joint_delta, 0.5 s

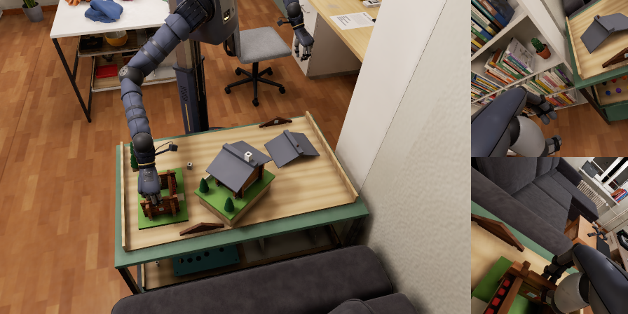R joints -44 44 49 76 53 -40 14, 197 -772 117, 4 -2 -100, 57 -82 3, 7, tips 15 35 124, 23 57 125, 6 58 125, -10 43 56, -22 42 51. L joints 52 73 -79 130 42 -47 39, 419 220 217, 0 0 -100, -86 51 0, 24, tips 15 -27 124, 24 -66 125, 6 -66 125, -10 -40 66, -21 -39 60. Torso joints 794. Base. Camera 761 -1305 1144, -28 61 -74, 91 42 -1

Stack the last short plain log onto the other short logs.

R498501503503500497501508t500495501i500505500m500505501r500500500l500500500 L500500500500500500500501t500500500r500500500l501500499 B500500500
